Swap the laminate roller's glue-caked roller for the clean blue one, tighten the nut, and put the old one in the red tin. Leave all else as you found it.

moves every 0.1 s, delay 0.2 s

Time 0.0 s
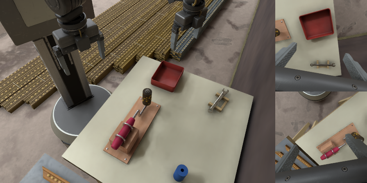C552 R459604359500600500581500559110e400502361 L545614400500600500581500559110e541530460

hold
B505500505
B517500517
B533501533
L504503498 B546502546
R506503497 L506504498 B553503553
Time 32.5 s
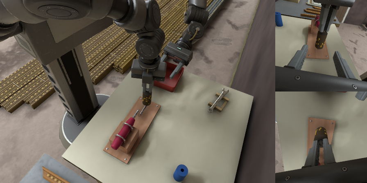C552 R509639361500600500600500495011e468531331 L526638381441534427422500563060e568579487

R500496500500434500500
R500496500500447500500
R500496500500469500500
hold
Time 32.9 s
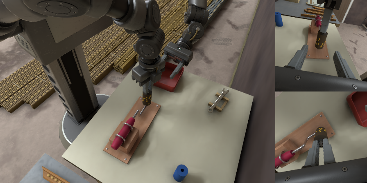C552 R509639361500600500568500573011e468530333 L526638381441534427422500563060e568579488

hold
hold
R500496500500501500510
R500496500500501500509
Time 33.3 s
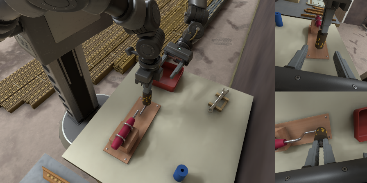C552 R509639361500600500546500589011e468529334 L526638381441534427422500563060e568579488

hold
hold
R499500500500513500500
R499501500500536500500
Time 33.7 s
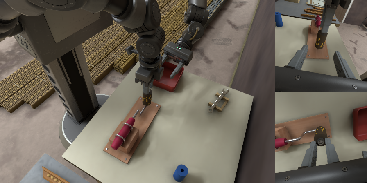C552 R510638361500600500547500588020e467528334 L526638381441534427422500563060e568579488

R499502500500555500500
R499502499500564500500
R500501499500566500500e502512490
R500501500500566500500
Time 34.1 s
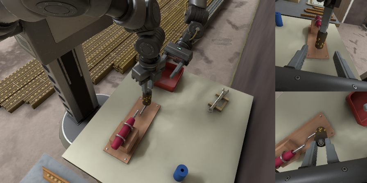C552 R509638361500600500583500556020e468530332 L526638381441534427422500563060e568579487

R500501501500567500500
R500502500500566500500
R500501500500566500500
R500501500500566500500e501512491
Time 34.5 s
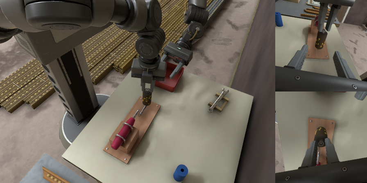C552 R509639361500600500596500472020e468535327 L526638381441534427422500563060e568579487

R500500500500567500500
R500500500500566500500
R499500500500566500500
R499500500500566500500
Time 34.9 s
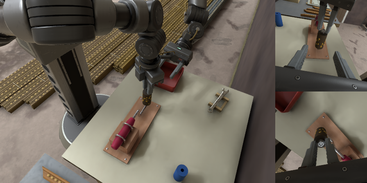C552 R509639361500600500540500408020e469541324 L526638381441534427422500563060e568579487

R500500500500567500500e501512494
R500500500500565500500
R500500500500566500500e500502499
R500500500500566500500
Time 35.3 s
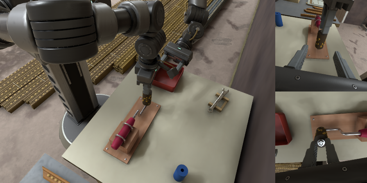C552 R509639361500600500456500410020e469546321 L526638381441534427422500563060e568579487

R500500500500567500500e500497502
R499500500500567500500e500498501
R499499500500565500500
R499500500500566500500e499499499
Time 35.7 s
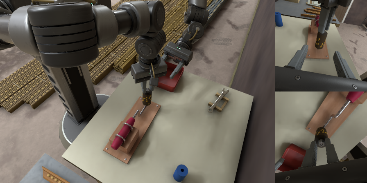C552 R510639361500600500403500476020e470548320 L526638381441534427422500563060e568579487

R500500500501567500500
R500500500500567500500e500496502
R500500500500553500500e500496502
R500499500500529500500
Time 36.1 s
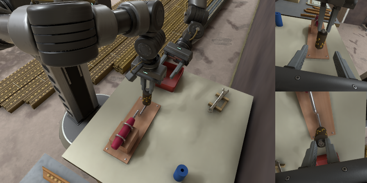C552 R509639361500600500419500559020e469547320 L526638381441534427422500563060e568579487

R500500500501510500480
hold
R500500500500500500500
hold
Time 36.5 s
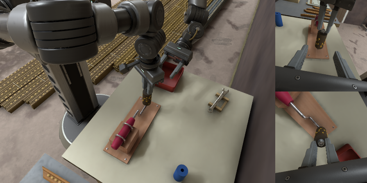C552 R509639361500600500446500584016e469547320 L526638381441534427422500563060e568579487

hold
hold
R500500500500487500500
R500500500500464500500
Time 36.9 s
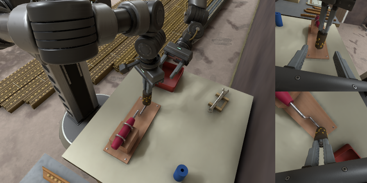C552 R509639361500600500446500584011e469547321 L526638381441534427422500563060e568579487

R500500500500444500500e499487507
R500500500500435500500
R500500500499434500500
R500500500499434500500e499485509
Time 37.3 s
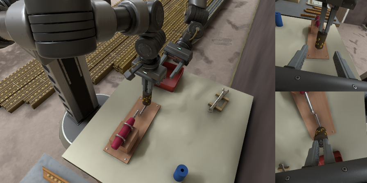C552 R509639361500600501412500548011e469545321 L526638381441534427422500563060e568579487

R500500500500434500500
R500500500500434500500
R500500500500433499500e498485510
R500500500500433499500
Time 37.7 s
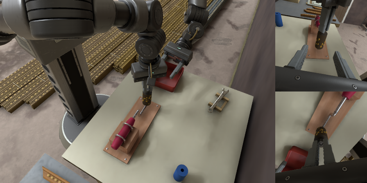C552 R509639361500600500406500465011e469539325 L526638381441534427422500563060e568579487

R500500500500434500500
R500500500499434500500
R500499500500434499500
R500499500500435499500e499494505
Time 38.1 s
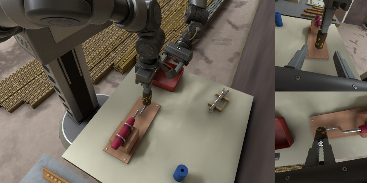C552 R509639361499600500467500406011e468534329 L526638381441534427422500563060e568579487

R500499500500434500500
R500499500500433500500e500500500
R500499500500434500500
R500499500500434499500e499502497
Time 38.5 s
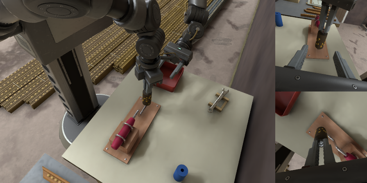C552 R509639361500600500551500414011e468531332 L526638381441534427422500563060e568579487

R500499500500434500500
R500498500500434500500e499501497
R500498500500434500500
R500497500500434500500e499500497
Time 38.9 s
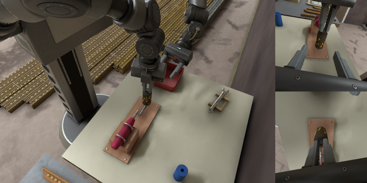C552 R509639361500600500599500483011e468531332 L526638381441534427422500563060e568579488

R500497500500435500500
R500496500500434500500
R500496500500447500500
R500496500500469500500
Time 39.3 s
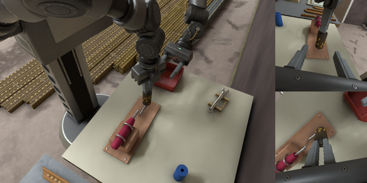C552 R509639361500600500577500564011e468531332 L526638381441534427422500563060e568579488

hold
hold
hold
R500496500500500500510
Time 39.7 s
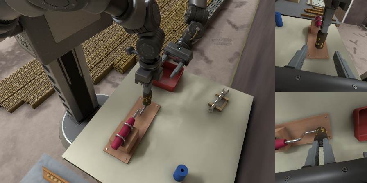C552 R509639361500600500547500588011e468529334 L526638381441534427422500563060e568579488

R500496500500500500509
hold
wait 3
R499497500
hold
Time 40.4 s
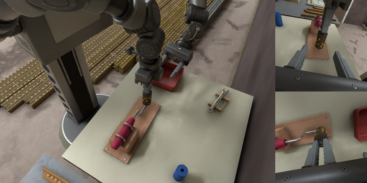C552 R510638361500600500547500588018e468528334 L526638381441534427422500563060e568579488

R499501500500513500500
R499501500500536500500
R499501500500556500500
R500501500500566500500
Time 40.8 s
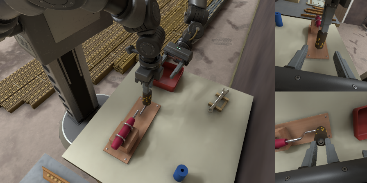C552 R509638361500600500551500586020e467528334 L526638381441534427422500563060e568579487

R500502500500566500500
R500502500500566500500e502513490
R500501500500566500500
R500501500500567500500
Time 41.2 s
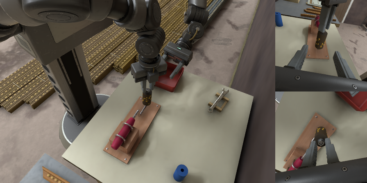C552 R509638361500600500597500525020e468533329 L526638381441534427422500563060e568579487

R500501500500566500500
R500501499500566500500
R500500499500567500500e501512492
R499500500500567500500
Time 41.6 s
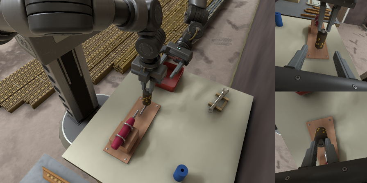C552 R509639361500600500581500442020e469539325 L526638381441534427422500563060e568579488

R499499501500567500500
R499500500500566500500
R500500500500565500500
R500500500500565500500e501510496
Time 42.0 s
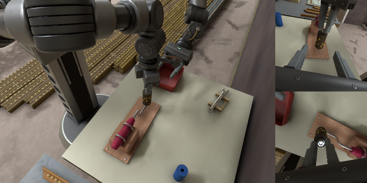C552 R509639361500600500507500400020e469544322 L526638381441534427422500563060e568579488

R500500500500566500500e500500500
R500500500500566500500
R500500500500566500500e500498501
R500500500500566500500e500499501
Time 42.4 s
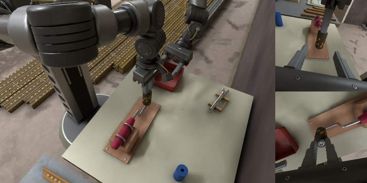C552 R509639361500600500428500430020e469547320 L526638381441534427422500563060e568579487

R500500500500567500500e500499501
R499500500500566500500e500498501
R500500500500566500500
R500499500501566500500e500499500
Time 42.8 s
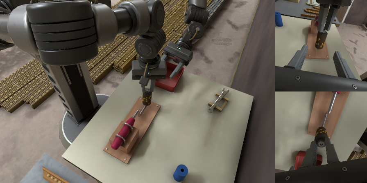C552 R509639361500600500400500510020e469547320 L526638381441534427422500563060e568579488

R500500500501554500500e499498500
R499500499500531500500
R499500500500510500480
hold
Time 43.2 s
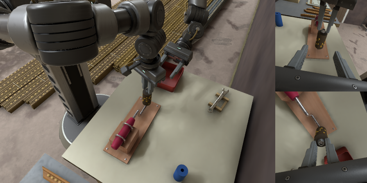C552 R510639361500600500440500580020e469547320 L526638381441534427422500563060e568579487

hold
R500499500500500500500
R500499500500487500500
R500499500500464500500
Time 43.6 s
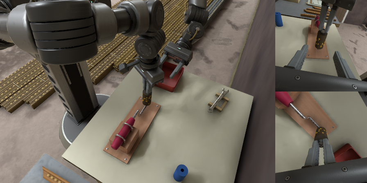C552 R509639361500600500447500585011e469547320 L526638381441534427422500563060e568579488

R500499500500444500500e499487506
R500499500500435500500
R500499500500434500500
R500499500500434500500e499485510
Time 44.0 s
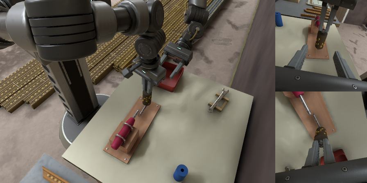C552 R509639361500600500419500559011e469545321 L526638381441534427422500563060e568579488

R500499500500433500500
R500499500500433499500
R500499500500434499500
R500499500500434500500e499485512
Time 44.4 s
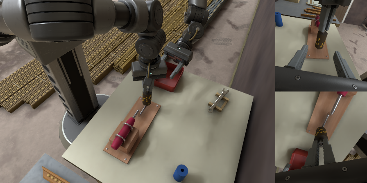C552 R509639361500600500403500475011e469539325 L526638381441534427422500563060e568579487

R500499500499434500500
R500499500499433499500
R500499500500434499500
R500499500500433500500e499494505
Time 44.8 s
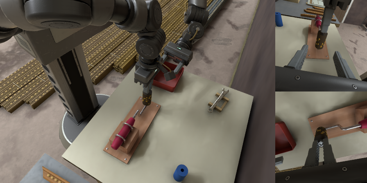C552 R509639361500600500456500410011e468534329 L526638381441534427422500563060e568579487

R500499500500433500500
R500499500500434500500e500500500
R500499500500434499500
R500499499500434499500e499502497
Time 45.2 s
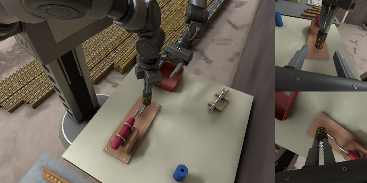C552 R509639361500600500541500409011e468531331 L526638381441534427422500563060e568579487

R500499499500434500500
R500498499500433500500e500501498
R500498499500433500500e499498500
R500497499500433499500e499500497
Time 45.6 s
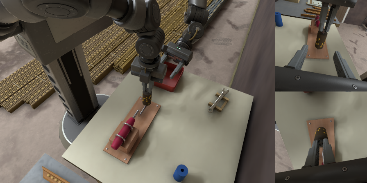C552 R509639361500600500596500472011e468531331 L526638381441534427422500563060e568579488

R500496499500434499500
R500496499500434499500
R500497500499447500500
R500499500499469500500
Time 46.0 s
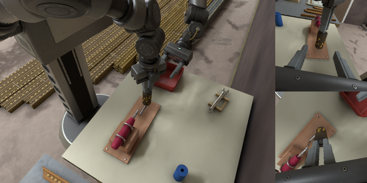C552 R509638361500600501583500556011e468530331 L526638381441534427422500563060e568579488

hold
hold
hold
hold
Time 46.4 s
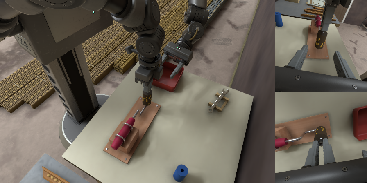C552 R509637361500600500547500588011e467528334 L526638381441534427422500563060e568579487

hold
R500501501
hold
hold
hold
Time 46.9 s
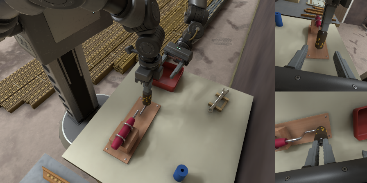C552 R509638361500600500547500588011e467528334 L526638381441534427422500563060e568579487

R499490499500502500500 L495503494
R497481498500505500500 L489506487
R489475490500510500500 L481510478
R479477480500514500500 L476513472
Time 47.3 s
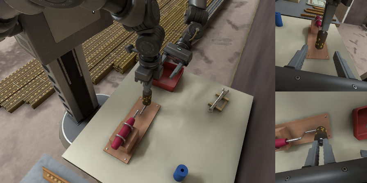C552 R509636361500600500548500588011e467527334 L525638380441534427422500563060e568579487

R468479470501518500500 L473515469
R462482464501520500500 L474514468
R459483462500521501500 L477513472
R459484462500521501500 L481510477e499510470
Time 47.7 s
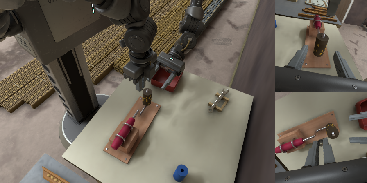C552 R501627353501600500564499576011e459520327 L516643369441534427422500563060e569585475

R460484465500520501500 L485508483
R463485467500519500500e458487476 L488507486
R470488474500515501500 L492504491
R480492481500510501500
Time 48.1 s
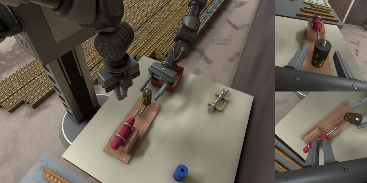C552 R485621339500600500583499556011e442515313 L509647361441534427422500563060e569589463

R489496490500505501500
R497498497499502500500 L501500501
hold
hold
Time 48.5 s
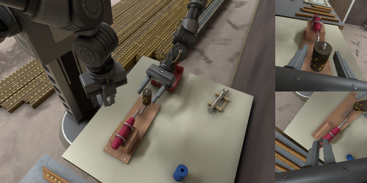C552 R478618332500600501589500546011e432512308 L508648359441534427422500563060e569591461

hold
L500500500500500500460
L500500500500500500460
L500500500500500500460
L500500500500500500460
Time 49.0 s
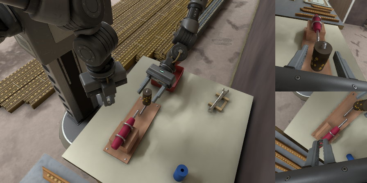C552 R478618333500600500589500545011e432512308 L508648359441534427422500563060e569591461

L500500500500500500465
hold
L500495500
L500485500
L500470500
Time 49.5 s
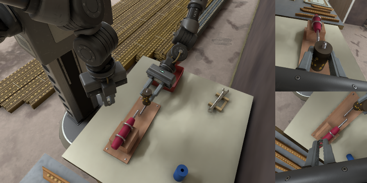C552 R478618333500600500589500545011e432512308 L508648359441534427422500563034e569591461

L499455500
L501446502501500499500
Re500500500 L503445505504500497500e503453508
L508460514513500492500e500440506
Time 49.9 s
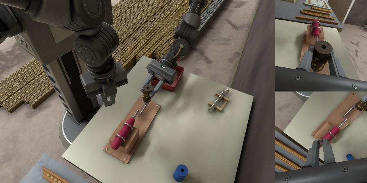C552 R479618332500600500589500545011e432512308 L508640359441535427422500563034e570585462

L516482528526499485500e494427497
L523504539536498478500e488422487
L526514540540497475500e481424471
L528518541541497474500e474429458
